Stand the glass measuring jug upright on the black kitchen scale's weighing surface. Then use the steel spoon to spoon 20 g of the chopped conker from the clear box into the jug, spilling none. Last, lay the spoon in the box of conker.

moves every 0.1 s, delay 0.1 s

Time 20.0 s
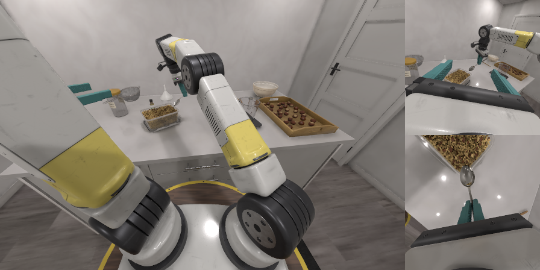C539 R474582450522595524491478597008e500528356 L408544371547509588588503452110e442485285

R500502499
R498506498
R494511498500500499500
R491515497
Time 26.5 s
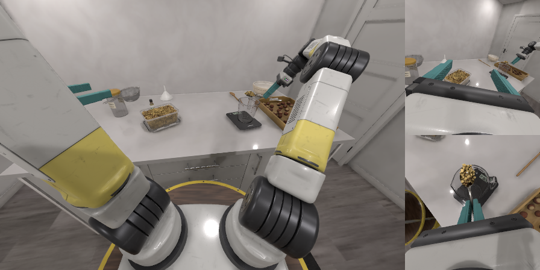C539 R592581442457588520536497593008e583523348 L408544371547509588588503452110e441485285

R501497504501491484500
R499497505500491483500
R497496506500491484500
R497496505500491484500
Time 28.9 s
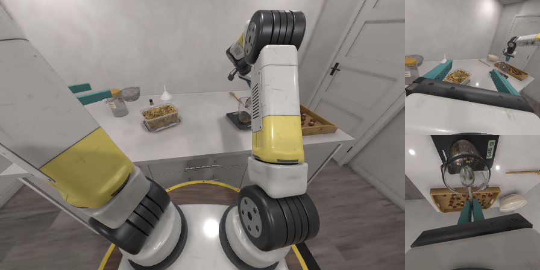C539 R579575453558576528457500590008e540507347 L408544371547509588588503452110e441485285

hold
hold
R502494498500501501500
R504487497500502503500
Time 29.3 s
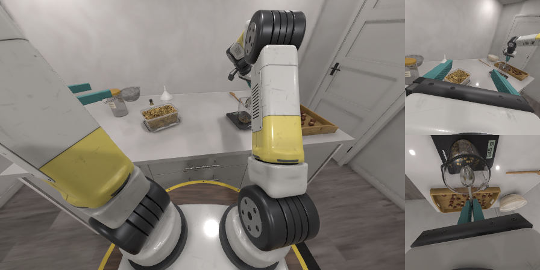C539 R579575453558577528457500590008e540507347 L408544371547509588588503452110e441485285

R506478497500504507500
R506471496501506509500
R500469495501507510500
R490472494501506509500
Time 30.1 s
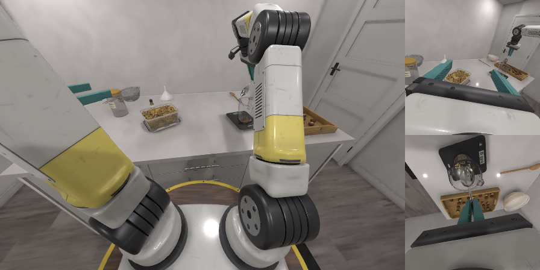C539 R571558450544587522471491595008e542507347 L408544371547509588588503452110e441485285

R451508493500503504500
R451510493500503505500
R450511493501502505500
R451511493501502504500
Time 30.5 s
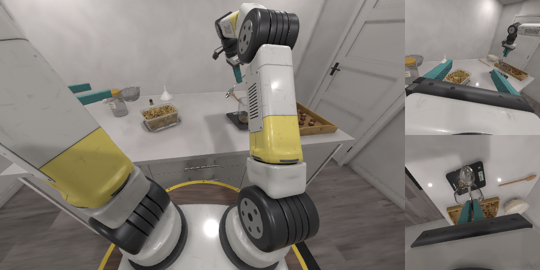C539 R549561448540590520476489597008e535507347 L408544371547509588588503452110e441485285

R451511493500503504500
R451511493500503505500
R451511493500503505500
R451511493500503504500
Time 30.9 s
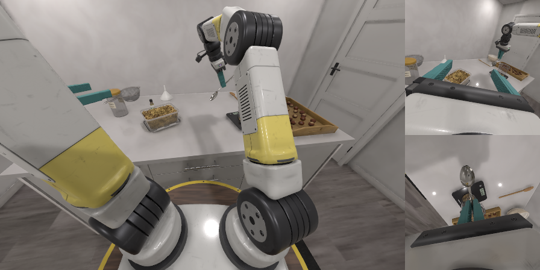C539 R527566445535592519481487597008e527508347 L408544371547509588588503452110e442485285

R450512493500502504500
R451511493501502505500
R451511493501503505500
R451511493500503504500
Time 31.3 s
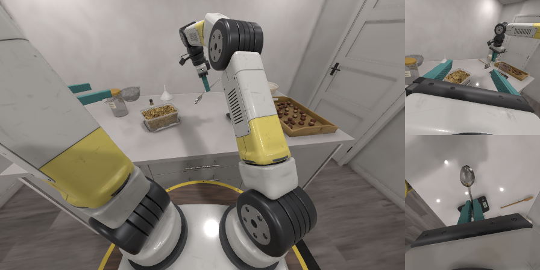C539 R505572443530594518486486598008e518511348 L408544371547509588588503452110e442485285

R450512493500502504500
R451512493500502505500
R452511493501503505500
R453512493501503504500
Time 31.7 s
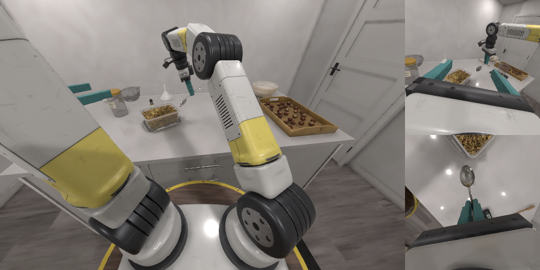C539 R483577440524596517490485598008e508517351 L408544371547509588588503452110e442485285

R457515494500502503500
R464518495500502502500
R472519496
R479519497501500502500
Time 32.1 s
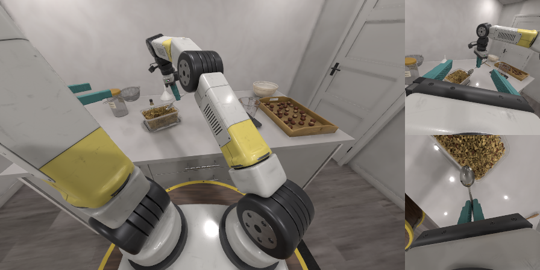C539 R463584438521596516495485599008e497527353 L408544371547509588588503452110e442485285

R482517497
R484514498500500503500
R484513499499499505500
R486514500498499507500
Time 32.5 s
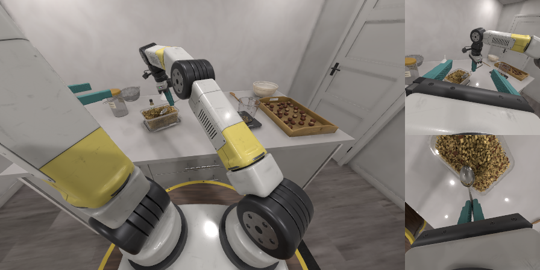C539 R454591437519597517496484599008e492532354 L408544371547509588588503452110e442485285

R489514501497499510500
R490515502495498513500
R490515502494498515500
R491515502493498516500
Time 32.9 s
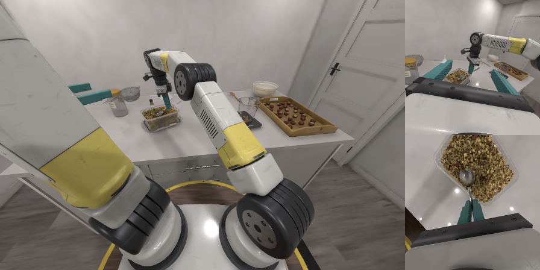C539 R448597438504599512496488599008e495534357 L408544371547509588588503452110e442485285

R492510502494498516500
R493505501496498515500
R496501500497499516500
R499498500497500518500e534493509
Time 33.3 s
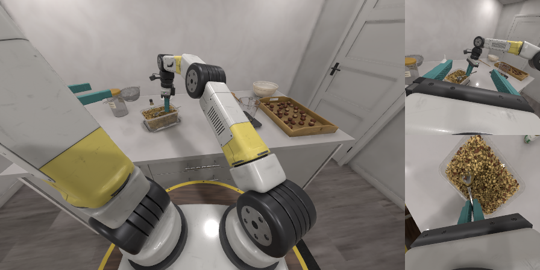C539 R444602439481598503494496600008e503535362 L408544371547509588588503452110e442485285

R501495500497500519500
R501494499497499519500
R500494499497499517500
R499496499497499514500
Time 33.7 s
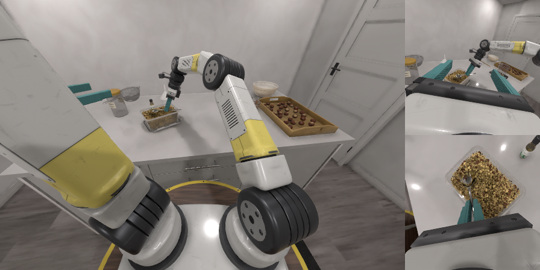C539 R443601440455589498494499600008e518531365 L408544371547509588588503452110e442485285

R499497499498500510500
R500498499499500507500
hold
hold
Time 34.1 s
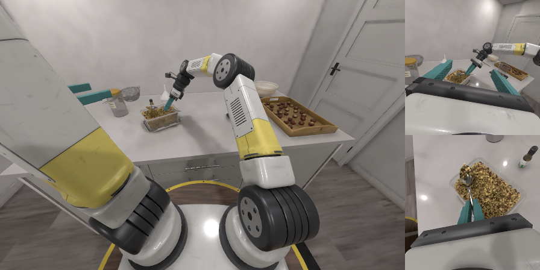C539 R442600440441581495494501600008e526532367 L408544371547509588588503452110e442485285

hold
hold
hold
R505498499
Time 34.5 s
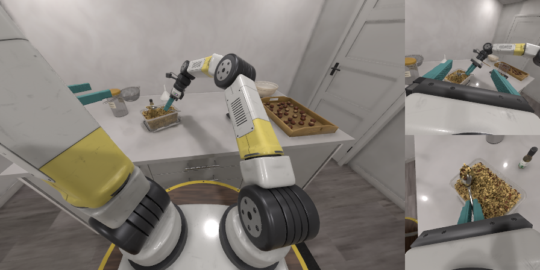C539 R442600440441581495494501600008e526532367 L408544371547509588588503452110e442485285

R510497499500501500500
R518495499500502500500
R526493498500502500500
R535491499500503500500
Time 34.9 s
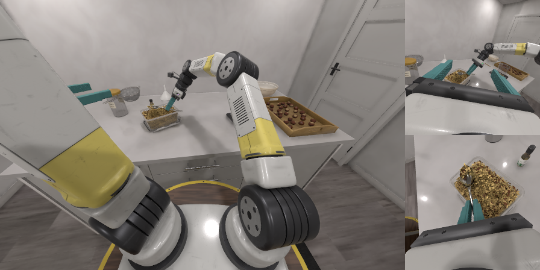C539 R446599440441581496495501600008e529530366 L408544371547509588588503452110e442485285

R542489499500503500500
R546488499500504500500
R548487499500504500500
R549487499500504500500
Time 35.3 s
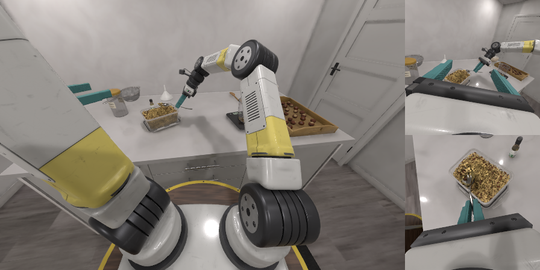C539 R463595440441581499501501600008e540522362 L408544371547509588588503452110e442485285

R549487499500504500500
R549487498499504500500e526491489
R549487498499504500500e525493489
R549488499500504500500e522493489
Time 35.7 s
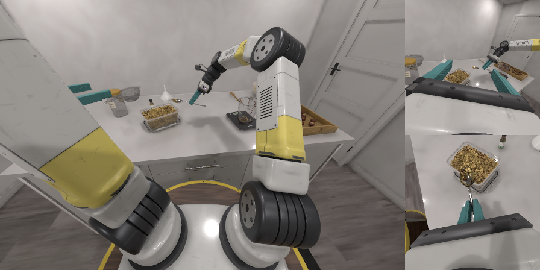C539 R485589440441581503507501600008e552516356 L408544371547509588588503452110e441485285

R548487499500504500500e520494489
R548488499500504499500e519495490
R549489499500504499500
R549491499500505500500
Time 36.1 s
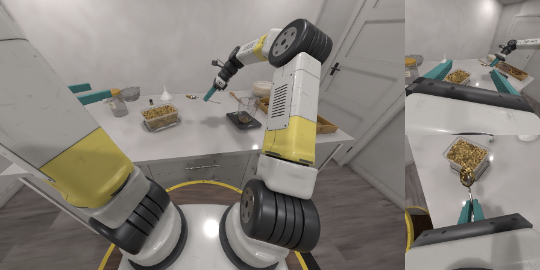C539 R506584440442581507513501599008e561513350 L408544371547509588588503452110e441485285

R550493499500505500500
R551496499500504500500
R551498499500504500500
R552499500500505500500
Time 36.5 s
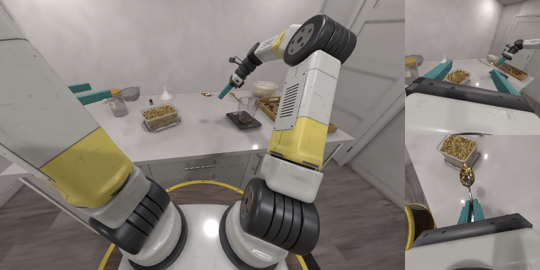C539 R528581440443581511520501598008e569511345 L408544371547509588588503452110e441485285

R552499500500505500500
R552500499500505500500
R552500499500504500500
R552500499500504499500
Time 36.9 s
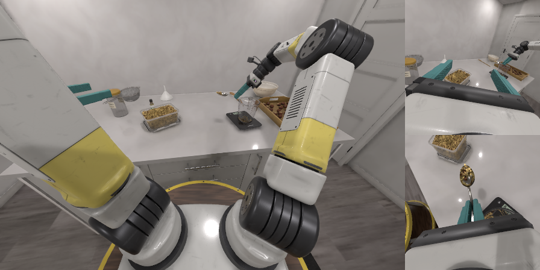C539 R550581440443581515527501596008e576513343 L408544371547509588588503452110e441485285

R551501499500505499500
R550500499500505500500
R550500500500504500500
R545501500500503498500
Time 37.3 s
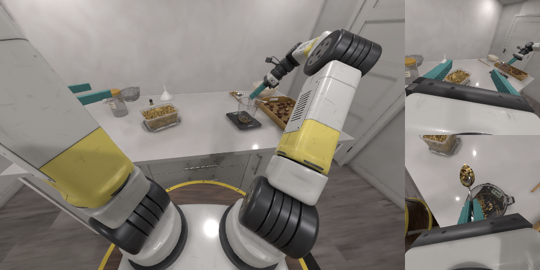C539 R573581440445581519534501594008e583518344 L408544371547509588588503452110e441485285

R538500501500501495500
R529498502500499492500
R520498504500496490500
R511498505501494487500
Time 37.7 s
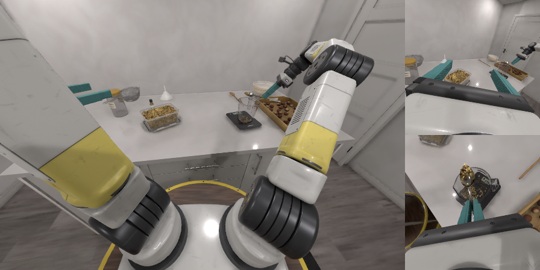C539 R590581441451585519536499593008e587525348 L408544371547509588588503452110e441485285

R505498505501492485500
R501496505500491484500
R499497505500491484500
R498497505500491484500
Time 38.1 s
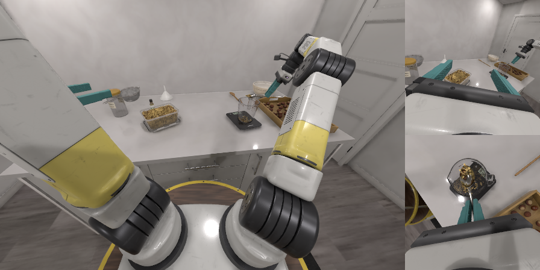C539 R594580444468594515524492597008e582527353 L408544371547509588588503452110e441485285

R497496505501491484500
R496496506501491483500
R496495505500491483500
R496495505500491484500
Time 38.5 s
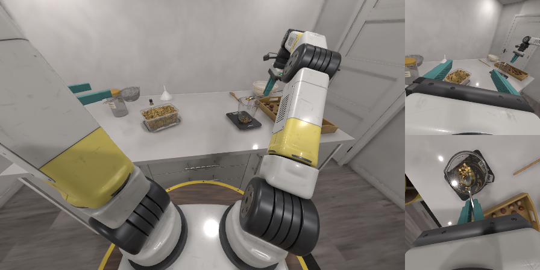C539 R593579447490599513507488599008e573523355 L408544371547509588588503452110e441485285

R494496505500490484500e483492500
R494496504500490484500
R493495504500491484500
R492496505501491484500
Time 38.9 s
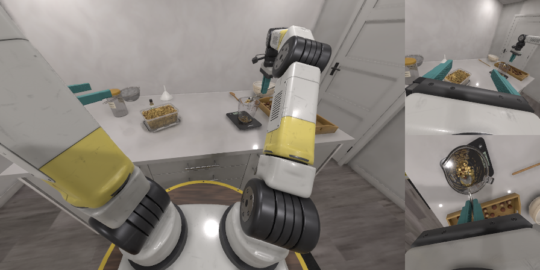C539 R591577450513598513490489599008e565519355 L408544371547509588588503452110e441485285

R491497504501491484500
R491497503500491484500
R490497504500491484500
R490498504500491484500
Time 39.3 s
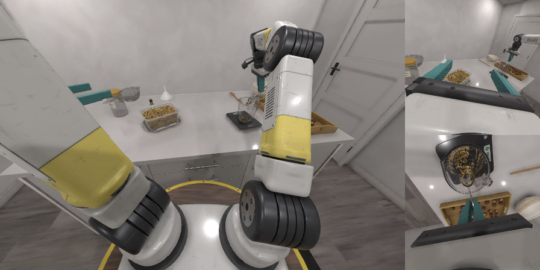C539 R587576452535592516474493596008e556514353 L408544371547509588588503452110e441485285

R491499502500492485500
R493499501501493488500
R494499501501495491500
R496500500500496494500
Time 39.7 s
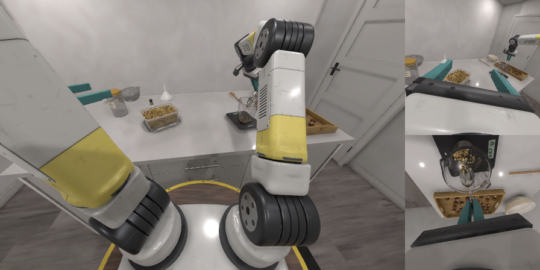C539 R583575454552583522461500592008e548510350 L408544371547509588588503452110e441485285

R497501499500498496500
hold
hold
hold
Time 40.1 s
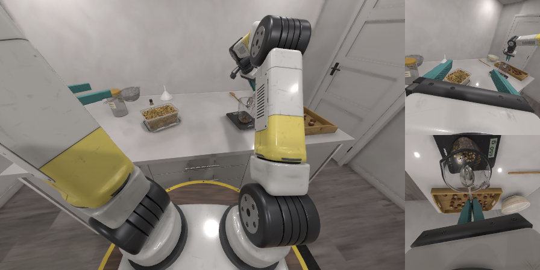C539 R581575454556579524458502591008e545509350 L408544371547509588588503452110e441485285

hold
hold
hold
hold
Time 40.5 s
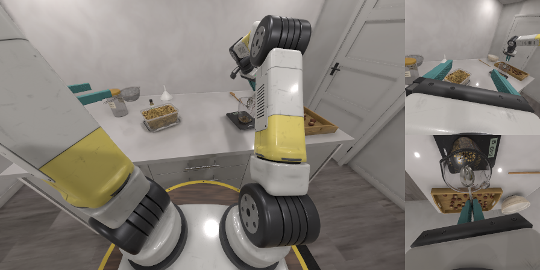C539 R582575454556579524458502591008e545509350 L408544371547509588588503452110e441485285

R502494499500500502500
R504488499500501504500
R507479497500502507500
R507472497500502510500
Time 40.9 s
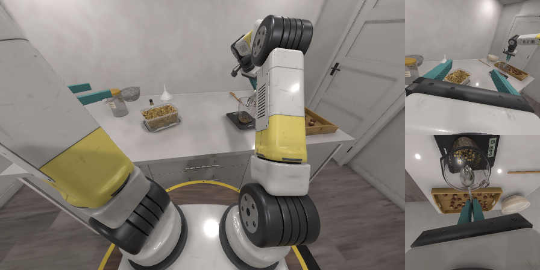C539 R582573454554581524458501591008e546509350 L408544371547509588588503452110e441485285

R501470497501503512500
R491474497501503511500
R477484497500503509500
R465494497500503508500
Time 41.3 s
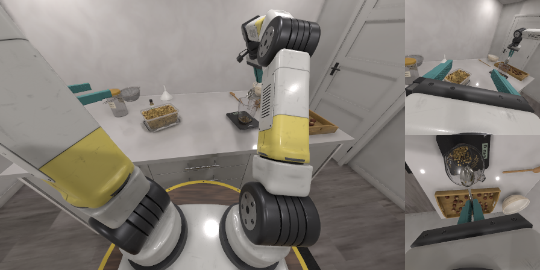C539 R582561453541588523462494592008e550510350 L408544371547509588588503452110e441485285

R457501497500502507500
R453504497501502506500
R453507497500502506500
R453509497500501506500
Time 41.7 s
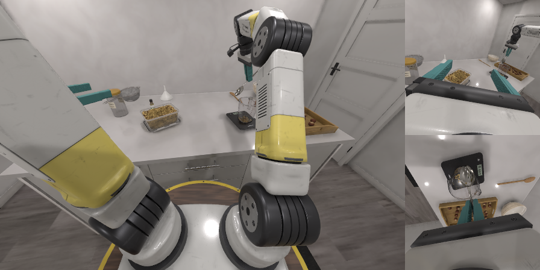C539 R564560453533592522467490594008e546510350 L408544371547509588588503452110e441485285

R453511497500501506500
R452511497500502507500
R452511497500502507500
R452511497501501506500e489504504
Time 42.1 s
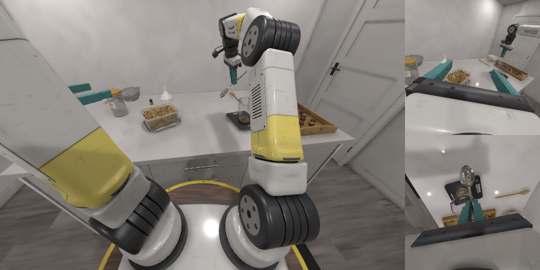C539 R543565452524595521470487595008e539510351 L408544371547509588588503452110e441485285

R451512497501501506500
R453511497500502506500
R452511497500502507500
R452511497501501507500
